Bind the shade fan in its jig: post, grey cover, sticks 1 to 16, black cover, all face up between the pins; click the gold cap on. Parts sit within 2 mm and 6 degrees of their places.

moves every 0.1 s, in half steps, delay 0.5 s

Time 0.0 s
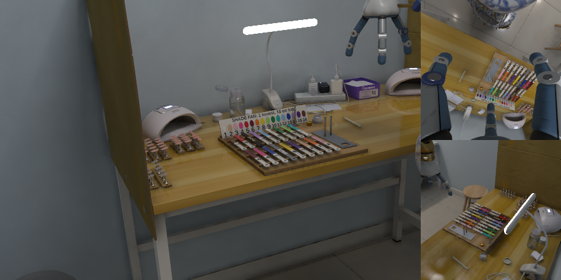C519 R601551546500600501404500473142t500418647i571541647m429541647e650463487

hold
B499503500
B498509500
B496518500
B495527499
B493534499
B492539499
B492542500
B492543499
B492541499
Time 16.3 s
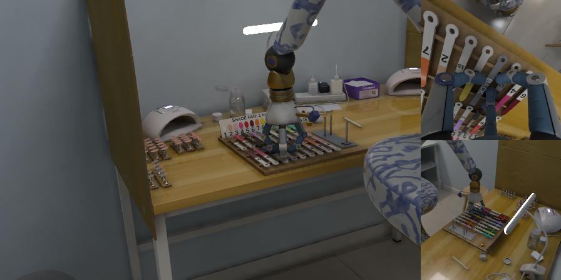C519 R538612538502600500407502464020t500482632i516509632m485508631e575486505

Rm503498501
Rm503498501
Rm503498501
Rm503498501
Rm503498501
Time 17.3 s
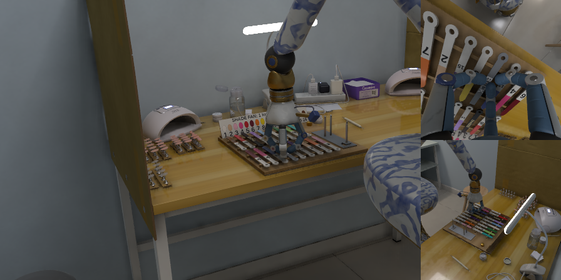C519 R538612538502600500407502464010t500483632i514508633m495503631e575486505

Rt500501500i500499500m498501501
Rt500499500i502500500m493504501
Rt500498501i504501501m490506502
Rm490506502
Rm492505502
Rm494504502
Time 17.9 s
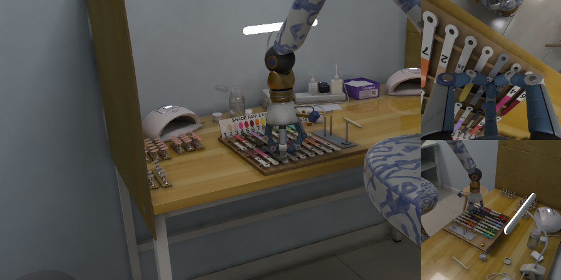C519 R538612538502600500407502464008t500484632i512508632m495503631e575486505

R500496500m495503502
R500490500m498501501
R500486500m501499500
R500486500m503498500
R500490500
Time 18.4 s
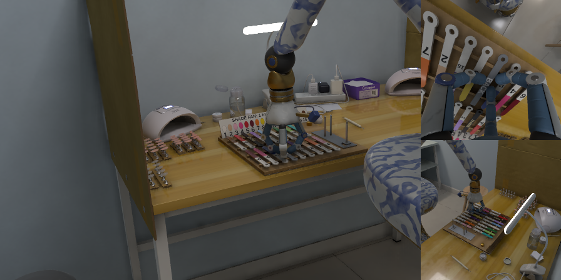C519 R538612538502600500407502464019t500482633i515509633m485509631e575486505

hold
hold
hold
R500506500500498500500
R501514498
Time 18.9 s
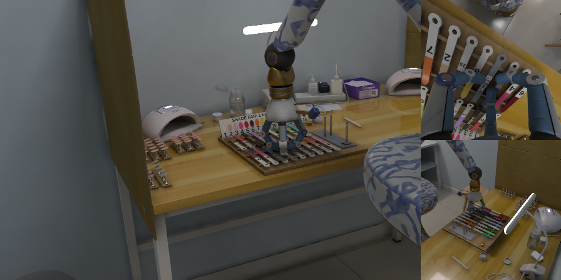C519 R538609538502600500407502464021t500482633i516509633m483510633e576484504

R501514498500498500500
R500510500
R500506500
hold
hold
Rt500505500i495498500m505497500
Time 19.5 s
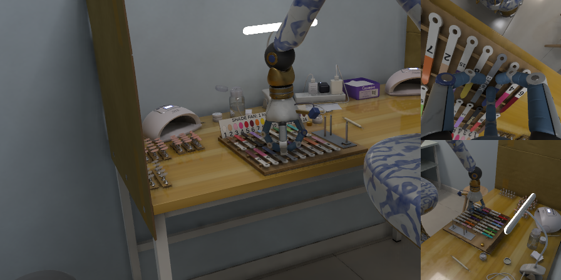C519 R538611538502600500407502463020t500482633i516509633m485509633e576485505

hold
Rt500505500i495498500
Rt500500499i495497499m500499499
Ri495496499
hold
Rt500502499i500498499m501499499
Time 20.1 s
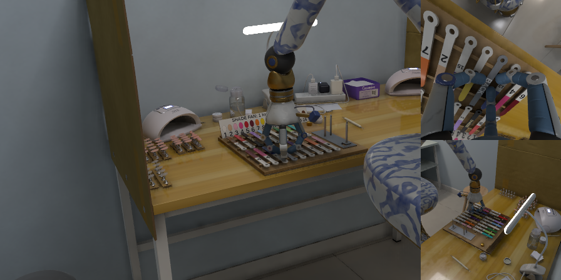C519 R538612538502600500407502463016t500484633i514508633m486508633e575486505

Rt500504498i499498498m503498498
Rt500503499
hold
Rm501498499
hold
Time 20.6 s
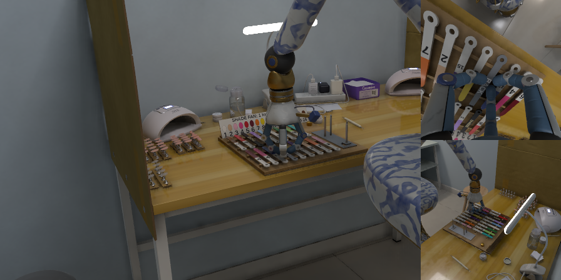C519 R538612538502600500407502463012t500483633i509507633m487507633e575486505

hold
R500494500
R504486502
R519474512501500498500
R536468527502500496500
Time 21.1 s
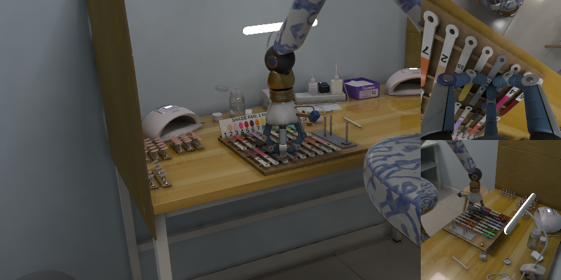C519 R538612538502600500407502463011t500484633i509507633m489507632e575486505

R558464542502500496500
R577462553502500496500
R588462560502502494500
R590466559502502494500
R588472558502500494500
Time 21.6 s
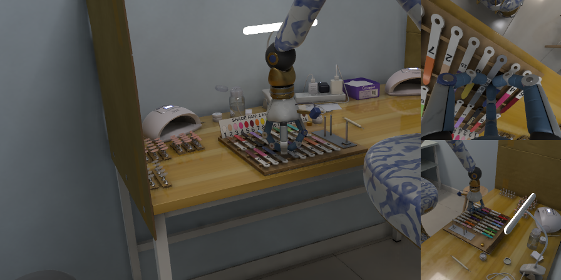C519 R541608540502600501407503463011t500484634i509507632m489507632e579483504

R586476552502500494500
R568484540502500494500e518494503
R547490527502502494500
R525496513
hold
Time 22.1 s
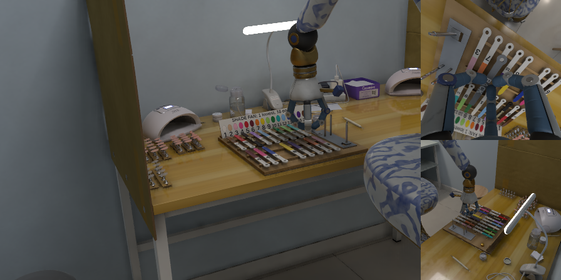C519 R561599554506600503407507464011t500484634i509507632m489507632e591478506

hold
hold
hold
hold
hold
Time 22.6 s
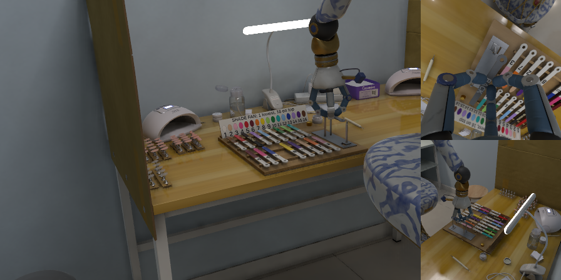C519 R575596562509599504407510465011t500484634i509507632m489507632e594477507

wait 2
R508502506500498500500
R516506509502496501500
R515508506502496501500
R506510502
R500510500
R500510500
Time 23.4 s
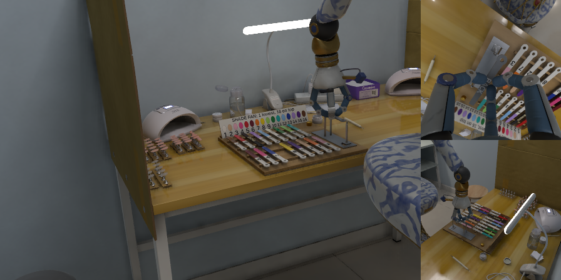C519 R575596562510599504407511464011t500484634i509507632m489507632e594477507

R500508500
R500508500
R499506502
R500504500
hold
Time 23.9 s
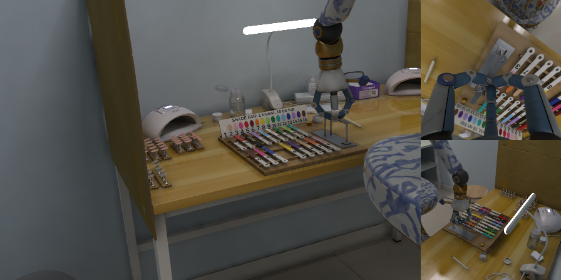C519 R577599563509599505408511463011t500483634i508507632m489507632e594478509

hold
hold
R498500499500508500500
R496500500500514500500
R494500499500520500500
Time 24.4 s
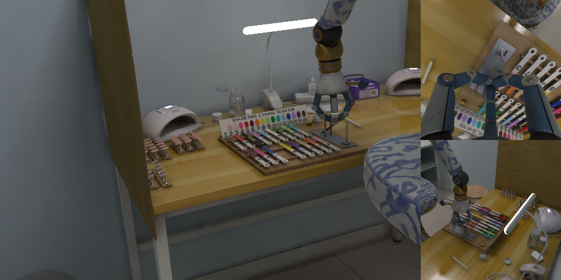C519 R577600563509599505408511463010t500484634i508507632m490506631e594478509

R492500499500522500500
R493502497500522500500
R493504495500520500500
R496508494500514500500
R499514491500508500500
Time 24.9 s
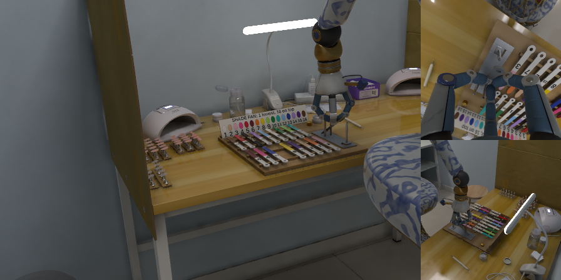C519 R576600563510599504405511471010t500484634i508507632m490506631e593479509

R500518489
R499520491
R501520494499500502500
R502522496498500504500
R501520498499500506500
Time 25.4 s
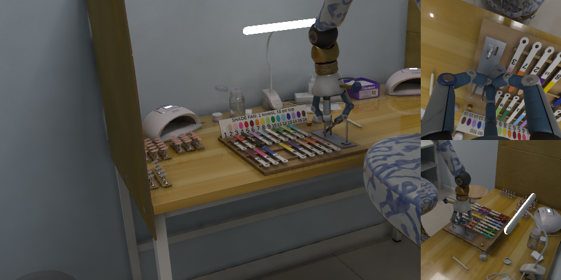C519 R575602561510599503402511485010t500484633i508507632m490506631e590480510

R500520500499500508500
R499518502499500508500
R500518504499500506500
R500514504499500506500
R501510503499500506500
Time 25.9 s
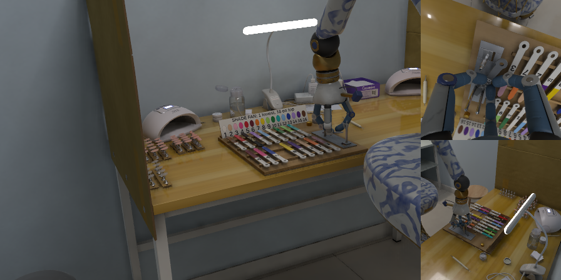C519 R575608560508600502401508486010t500484633i508507632m490506631e590482512

R500506500
R500504500
R500502500
hold
hold
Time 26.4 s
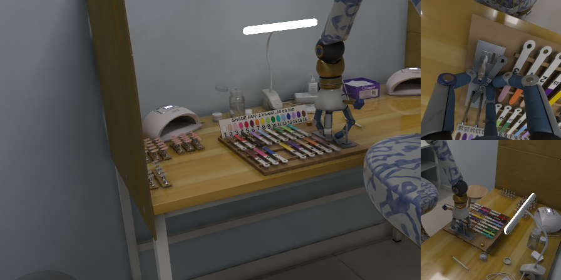C519 R575612561502600501401502486010t500484633i508507632m490506631e593484516

Ri500498499
Rt500501499i503499500m498501501
Rt500499499i506501500m496503501
Rt500498499i507502500m495503501
Ri507502500
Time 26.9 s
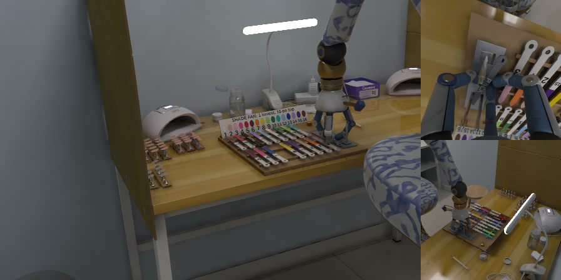C519 R575613561501600501401502486010t500484633i508507632m490506631e593484517

R500500500i504501501
Ri501500500m499501500
hold
R500496500
R500490500
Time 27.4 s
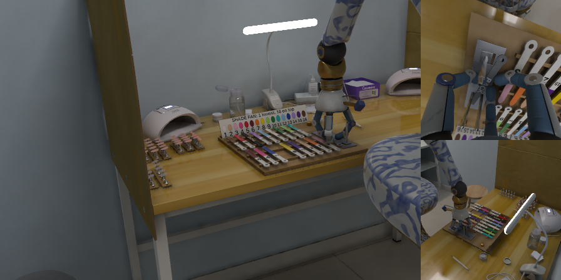C519 R575613561501600501401502486018t500482633i514509632m485508632e593484517

R503480497500498500500
R508470492499492502500
R517468486499486502500
R527476477497484501500
R529486473497484501500
R529494473497484501500
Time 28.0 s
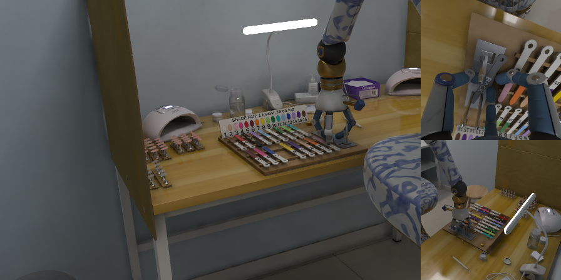C519 R575611561501600501401502485020t500482632i516509632m485509632e594483515

R522498479499486502500
R511498490
hold
hold
Rt500505500i496498500m504498500
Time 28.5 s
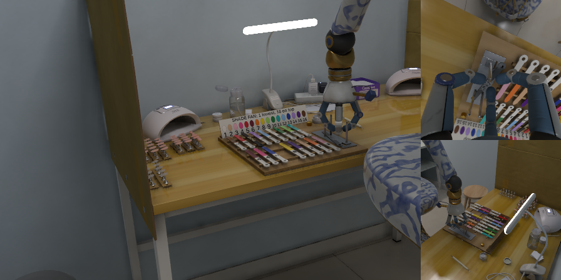C519 R580606556500600500404500473020t500482632i516509632m485509632e600477511

hold
Rt500505500m504498500
Rt500504500i496498500m504497500
Rt500504500i496498500m504497500
Rt500504500i496498500m504497500
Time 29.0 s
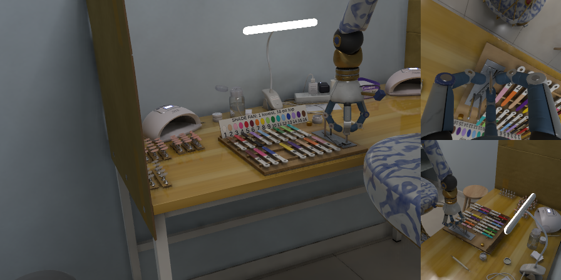C519 R583605554499600500405499469019t500483632i515508632m485509632e602476510

Rt500504500i496498500m504498500
Rt500499500i501500500m504498500
Ri501500500m502499500
Rt500503498i496497497m503498497
Rt500507496i492495495m505497495
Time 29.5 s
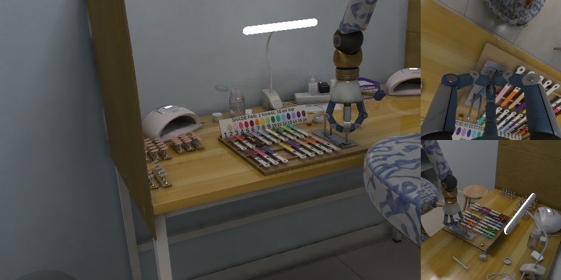C519 R583605554499600500405499469005t500490633i509506633m491505633e602477510

Rt500506497m505497495
hold
hold
R500496500
R500492500
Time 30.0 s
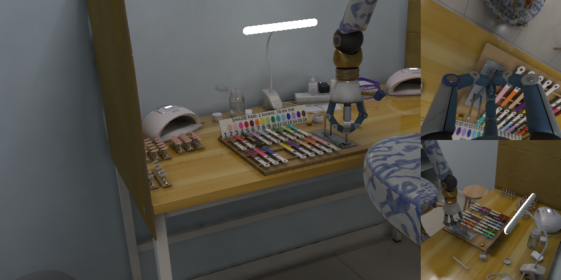C519 R583605554499600500405499469002t500491632i509505632m494503632e602477510

R501492498504502506500
R501496498507506514500
R502498496507508518500
R501498498505506518500
R500498500504504511500
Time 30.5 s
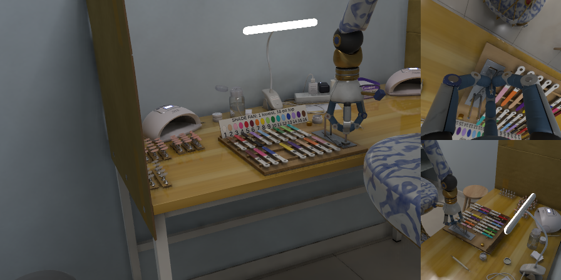C519 R583605554499600500405499469001t500491632i508505632m494503632e602476510

hold
Rm505499497
hold
R501500498500498500500
R503502499498494499500
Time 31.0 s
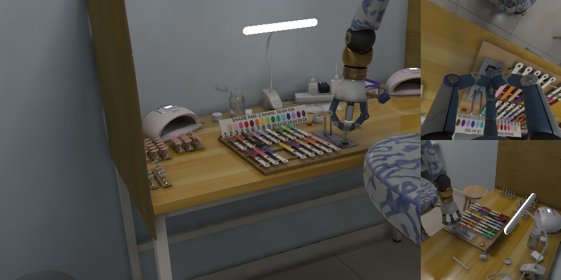C519 R582604553487599506404489473001t500491632i508505632m494503632e609474509

R505506498494492498500
R503508499496494498500
R500506500498496499500
hold
R503500499500500500500
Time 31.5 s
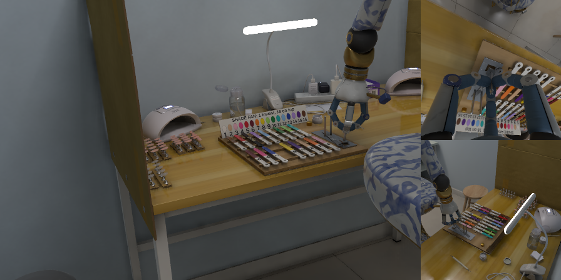C519 R582604553487599506405489471001t500491632i508505632m494504632e609474509

hold
R503500497
R503500499499500497500
R500500500498500495500
R495502502494500489500
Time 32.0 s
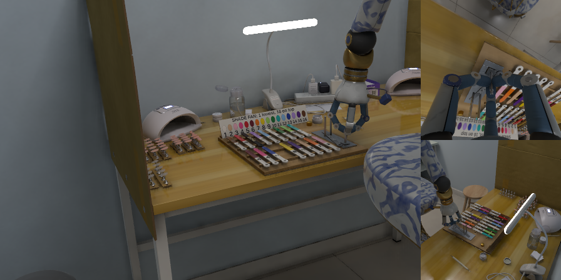C519 R583606553488599503406490468001t500491632i508505632m494504632e609475510

R492504503494500484500
R493504506494500484500t500505497i493496495m504498498
R496502505495500487500
R497502503e476506500
hold
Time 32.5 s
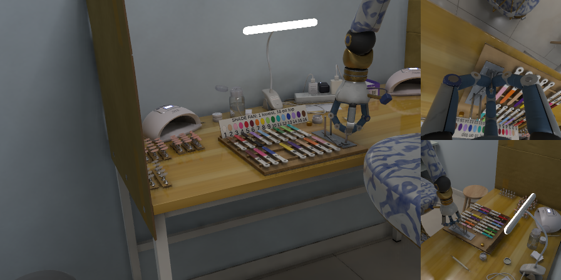C519 R583606553492600501405493469001t500491632i508505633m494504632e607476511

hold
hold
Rt500503498i495496496m503499498
Rt500501499i498499498m501499499
Rt500499500i501500500m499500500
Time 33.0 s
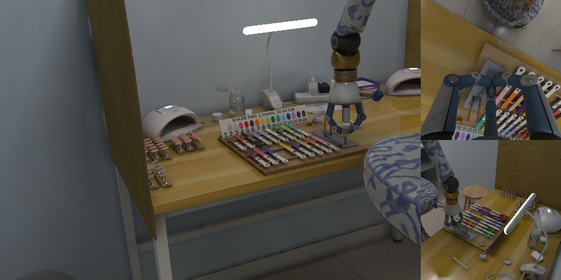C519 R582606553501600498405500469001t500492632i508506632m494504632e600478511

Rt500499500i501501500m499501500
Rt500498500i502501500m498501500
Rt500497500i502501500m498502500
Rt500494500i505503500m494504500
Rt500493500i506503500m493504500
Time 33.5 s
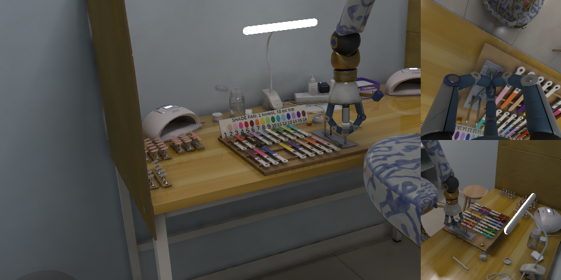C519 R582606553501600498405500469003t500491632i509506633m493504632e600478511

Ri504501500
hold
R499500502
R492500509500506500500
R481502520503514499500
R474504526503516499500
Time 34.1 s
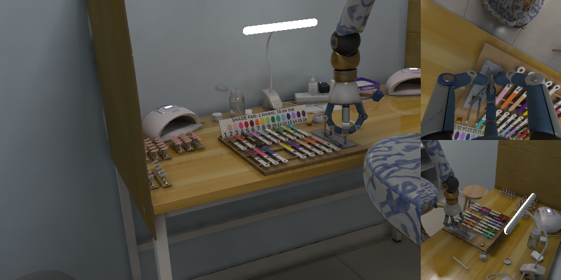C519 R582607553501600498405500469018t500483632i515510633m486508632e600478511

R473508528503516499500
R478514525503516499500
R483520519503516499500
R492514509503510499500
R497506503
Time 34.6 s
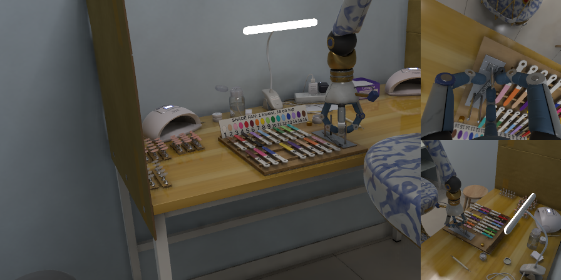C519 R579607557501600498403501476019t500482632i515509633m485509632e597479513

hold
hold
R500506500
R500512500
R500514500
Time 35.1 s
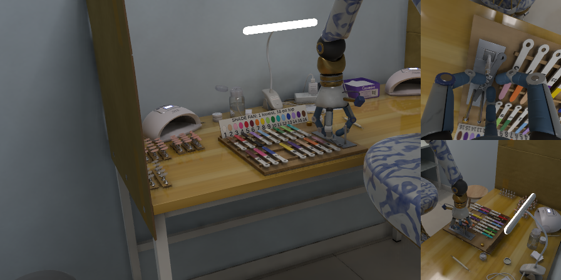C519 R575610561502600500401502486019t500482632i515509633m485509632e593483516

R501510498
R500506500
R500502500
hold
Rt500503500i498499500m502499500
Rt500505500i496498500m504498500
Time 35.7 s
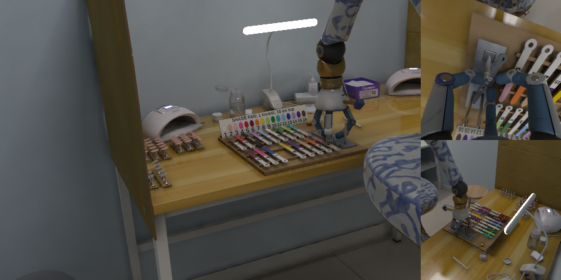C519 R575613561502600500401502486019t500482632i515509633m485509632e592484517

Rt500505500
Rt500499500i499500500m504497500
Rt500501499i499499499m500499499
Rt500502498i498498498m501498498
hold
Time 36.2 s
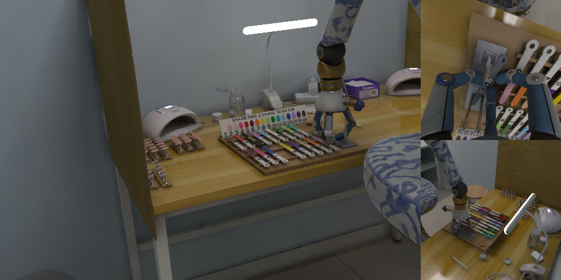C519 R575613561502600500401502486016t500484633i514508633m486508632e592485517

hold
R500492500i499498499
R500484500
R500464500
R500446500
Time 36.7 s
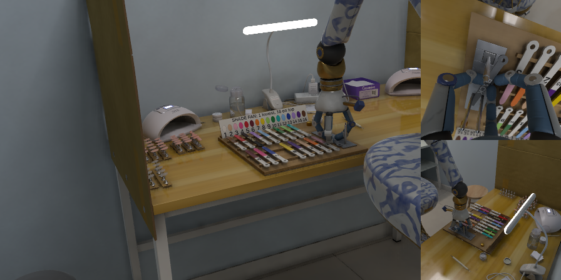C519 R575613561502600500401502486014t500484633i512508632m488508632e592485517

R500428500
R500422500500498500500
R495444502502486496500
R491478505501474492500
R495500507502468490500
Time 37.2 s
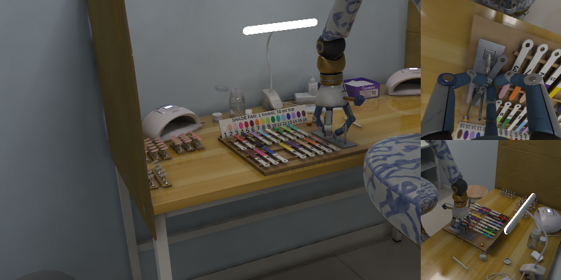C519 R575606561502600500401502486013t500484633i512508632m488508632e594481513

R503508503502468490500
R504506502501480492500
R502502501502492496500
hold
hold
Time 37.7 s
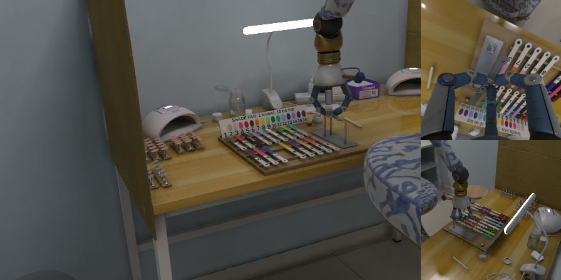C519 R574595562506600502404506472013t500484633i512508632m488508632e596477507

hold
Ri500497499m500498500
R500500500
Ri498498499m501498499
hold
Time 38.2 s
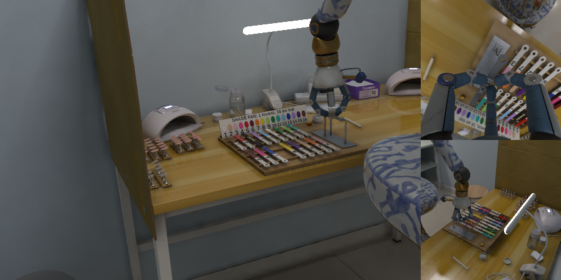C519 R575596562509600504408510463013t500484633i512508632m488508632e595477507

R502500501
R509504504496500505500
R517506505493502510500
R513508506493502510500
R506510502
R500512500
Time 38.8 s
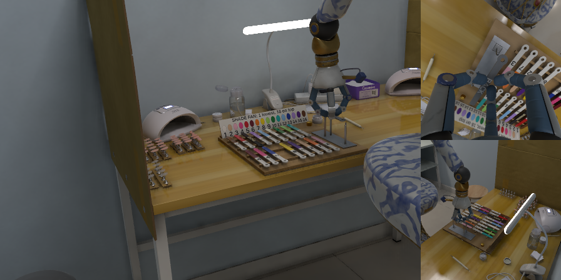C519 R575596562509600504408510463013t500484633i511508632m489508632e595477508

R500510500
R500508500
R500508500
hold
R500504500
